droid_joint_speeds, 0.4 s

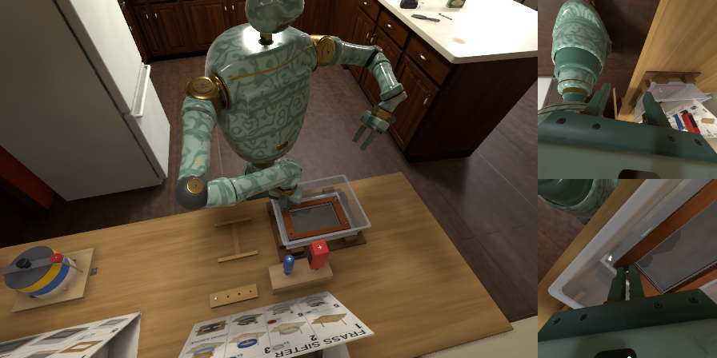R joints 81 41 -104 122 -139 92 -68, 351 -150 50, -1 -1 -100, 81 59 -1, 8. L joints 21 72 -27 126 121 -84 -58, 341 249 136, -2 -55 -83, 87 -42 26, 57. Torso joints 357. Base. Camera 721 -485 854, -50 36 -78, 61 79 -2

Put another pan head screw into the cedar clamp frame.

[0.00, 0.00, 0.00, -0.01, 0.00, 0.00, 0.00, 0.84, 0.00, 0.00, 0.00, 0.00, 0.00, 0.00, 0.00, 0.48, 0.000, 0.000, 0.000, 0.000]
